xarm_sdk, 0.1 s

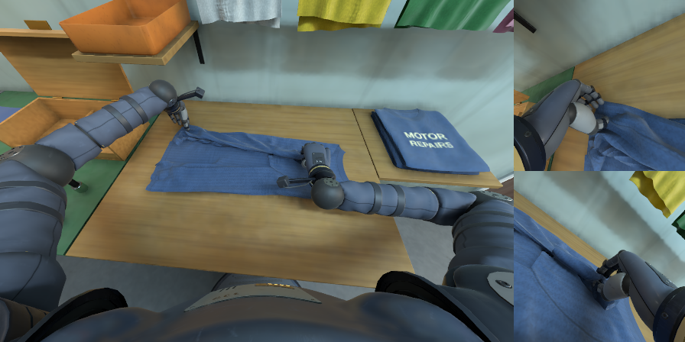R 497 -188 832, 54 -7 -84, 83 -12 55, 0, tips 16 42 122, 21 58 125, 4 57 124, -13 53 122, -28 55 109. L 705 259 825, 0 0 -100, -96 -29 0, 27, tips 15 -27 124, 21 -69 125, 4 -69 125, -12 -68 122, -28 -70 110. Base. Head -3 54. Camera 123 -4 1292, 58 -3 -81, -5 -100 0
right.set_servo_cartesian([496.7, -187.5, 831.6, 146.9, -0.2, 82.0])
right.set_gripper_position(4)
right.move_thumb(15.9, 42.1, 122.0)
right.move_index(20.9, 57.6, 124.7)
right.move_middle(4.0, 57.4, 124.4)
right.move_ring(-12.5, 53.5, 121.9)
right.move_little(-27.8, 55.2, 109.0)
left.set_servo_cartesian([704.6, 258.6, 825.0, 179.8, 0.1, -72.9])
left.set_gripper_position(236)
left.move_thumb(15.1, -27.2, 124.1)
left.move_index(21.1, -68.8, 125.0)
left.move_middle(3.7, -69.0, 125.3)
left.move_ring(-12.3, -67.5, 121.6)
left.move_little(-27.6, -69.5, 109.5)
base.move(0.0, 0.0, 0.0)
head.move(-2.8, 54.5)

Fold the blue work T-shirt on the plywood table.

right.set_servo_cartesian([496.6, -187.6, 831.4, 146.9, -0.2, 82.0])
right.set_gripper_position(0)
right.move_thumb(16.8, 49.3, 119.3)
right.move_index(20.5, 51.4, 122.5)
right.move_middle(4.2, 56.2, 124.2)
left.set_servo_cartesian([705.1, 258.6, 825.1, 179.8, 0.0, -72.9])
left.set_gripper_position(234)
left.move_thumb(15.1, -25.6, 124.2)
left.move_index(21.1, -67.5, 124.5)
left.move_middle(3.6, -68.4, 124.7)
left.move_ring(-12.3, -69.0, 121.6)
left.move_little(-27.1, -70.6, 109.5)
head.move(-2.7, 54.5)
